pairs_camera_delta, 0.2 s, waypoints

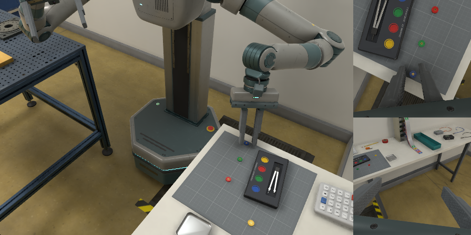R -333 -253 795, 34 91 -24, -94 31 -15, 128. L 221 71 865, -1 90 43, -100 -2 3, 28. Camera 1475, 0 -72 -69

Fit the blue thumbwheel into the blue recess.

R: position x=+0 y=+0 z=+0 rotation rx=+0.0 ry=+0.0 rz=+0.1 | L: position x=+0 y=+5 z=+4
